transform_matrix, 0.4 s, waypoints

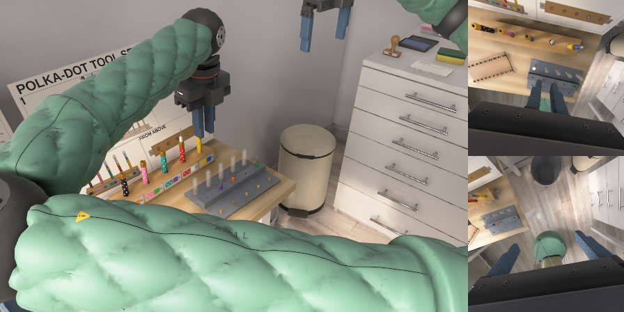R 636 -80 309, 0 0 -100, 0 -100 0, 110. L 699 208 162, 1 0 -100, 8 -100 0, 18. Camera 108 635 620, 61 -53 -59, -65 -76 1
right matrix: 1.000 0.000 -0.002 0.636 0.000 -1.000 -0.002 -0.080 -0.002 0.002 -1.000 0.309; gripper: 0.110
left matrix: 0.997 0.078 0.011 0.699 0.078 -0.997 0.003 0.208 0.011 -0.002 -1.000 0.162; gripper: 0.018

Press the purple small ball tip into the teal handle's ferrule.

right matrix: 1.000 0.000 -0.001 0.636 0.000 -1.000 -0.001 -0.080 -0.001 0.001 -1.000 0.308
left matrix: 0.998 0.068 0.000 0.652 0.068 -0.998 0.002 0.202 0.001 -0.002 -1.000 0.109
